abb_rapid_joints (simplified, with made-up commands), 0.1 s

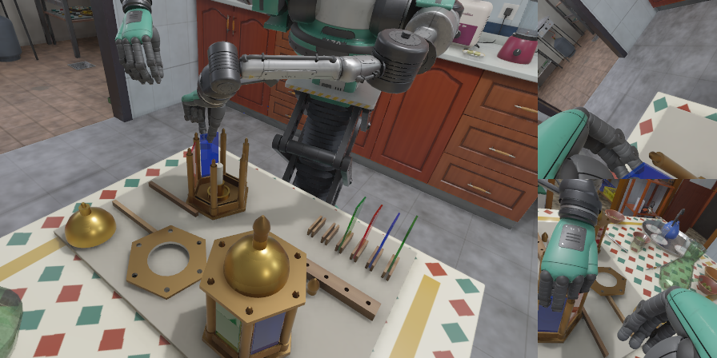R joints 41 100 -33 116 118 -46 -10, 453 -312 245, -2 27 -96, 89 44 10, 30, tips 15 24 124, 21 69 126, 4 69 125, -12 70 122, -28 72 109. L joints 90 -5 -85 49 119 -79 -82, 476 -160 151, -1 -7 -100, 64 77 -6, 0, tips 14 -39 124, 24 -53 125, 5 -53 126, -10 -43 56, -22 -42 50. Torso joints 228. Base. Camera 1015 194 515, -75 -28 -60, -41 91 10
T_ROB_R: MoveAbsJ [41.4,99.7,-33.4,116.5,118.4,-45.7,-10.1], v10, fine, tool0;
T_ROB_R: g_MoveTo 30.2;
T_ROB_R: Set_thumb [15.1,24.1,124.1];
T_ROB_R: Set_index [21.0,69.3,125.7];
T_ROB_R: Set_middle [4.1,69.3,125.3];
T_ROB_R: Set_ring [-12.4,70.1,121.7];
T_ROB_R: Set_little [-27.6,72.0,109.3];
T_ROB_L: MoveAbsJ [89.5,-4.6,-84.9,48.8,119.2,-78.9,-81.6], v10, fine, tool0;
T_ROB_L: g_MoveTo 0.0;
T_ROB_L: Set_thumb [14.5,-39.2,124.0];
T_ROB_L: Set_index [24.0,-53.1,124.6];
T_ROB_L: Set_middle [5.3,-52.6,125.7];
T_ROB_L: Set_ring [-10.4,-42.6,55.6];
T_ROB_L: Set_little [-22.1,-41.9,50.5];
Set_torso [227.5];
Set_base [0.0,0.0,0.0];

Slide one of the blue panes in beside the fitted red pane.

T_ROB_R: g_MoveTo 29.7;
T_ROB_R: Set_thumb [15.1,24.7,124.3];
T_ROB_R: Set_index [21.0,69.4,125.7];
T_ROB_R: Set_middle [4.1,69.2,125.4];
T_ROB_R: Set_ring [-12.4,70.5,121.8];
T_ROB_L: MoveAbsJ [88.7,-4.8,-85.1,48.4,118.7,-78.5,-82.3], v50, fine, tool0;
T_ROB_L: Set_thumb [14.8,-55.3,118.0];
T_ROB_L: Set_index [22.1,-45.7,121.4];
T_ROB_L: Set_middle [5.3,-44.8,121.4];
T_ROB_L: Set_ring [-10.2,-42.4,55.8];
T_ROB_L: Set_little [-21.7,-41.9,50.3];
Set_base [0.1,0.1,0.0];
